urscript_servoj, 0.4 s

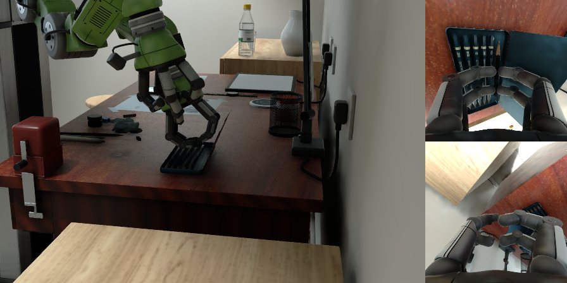R joints 45 14 42 66 141 138 -52, 497 -540 143, 31 0 -95, -72 65 -24, 0, tips 0 0 147, 18 11 108, -18 12 108, -18 -12 108. L joints -58 53 -3 38 138 84 40, 497 -329 27, 41 -10 -91, 91 7 40, 2, tips 18 10 130, 18 -8 130, -18 -9 130, -18 9 130. Torso joints 648. Camera 705 -1431 376, -16 94 -29, 99 17 1
servoj([0.7878, 0.2412, 0.7252, 1.1566, 2.4536, 2.4120, -0.9000]) # right
rq_move(255) # right
set_thumb([0.000, 0.000, 0.147]) # right
set_index([0.018, 0.011, 0.108]) # right
set_middle([-0.018, 0.012, 0.108]) # right
set_ring([-0.018, -0.012, 0.108]) # right
servoj([-1.0122, 0.9212, -0.0483, 0.6685, 2.4012, 1.4677, 0.6977]) # left
rq_move(252) # left
set_thumb([0.018, 0.010, 0.130]) # left
set_index([0.018, -0.008, 0.130]) # left
set_middle([-0.018, -0.009, 0.130]) # left
set_ring([-0.018, 0.009, 0.130]) # left
set_torso([0.648])

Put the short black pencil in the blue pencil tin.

servoj([0.7880, 0.2407, 0.7261, 1.1566, 2.4530, 2.4134, -0.9010]) # right
servoj([-1.0063, 0.9686, -0.0888, 0.6010, 2.4253, 1.3892, 0.7411]) # left
rq_move(255) # left
set_thumb([0.018, 0.008, 0.128]) # left
set_index([0.018, -0.005, 0.128]) # left
set_middle([-0.018, -0.005, 0.128]) # left
set_ring([-0.018, 0.005, 0.128]) # left
